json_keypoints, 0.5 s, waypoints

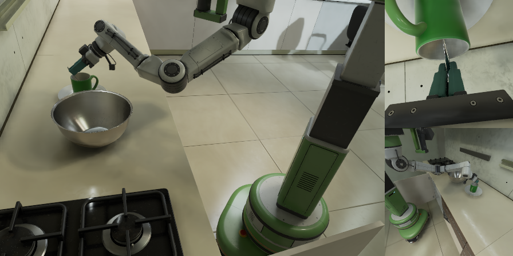R 929 339 536, 56 52 -65, -68 74 0, 8. Camera 48 1075 1083, 32 -74 -60, -88 -46 10
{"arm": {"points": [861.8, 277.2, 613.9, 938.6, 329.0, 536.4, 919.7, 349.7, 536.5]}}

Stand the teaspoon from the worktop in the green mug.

{"arm": {"points": [861.3, 276.6, 610.7, 935.5, 331.4, 533.2, 921.9, 346.3, 533.3]}}
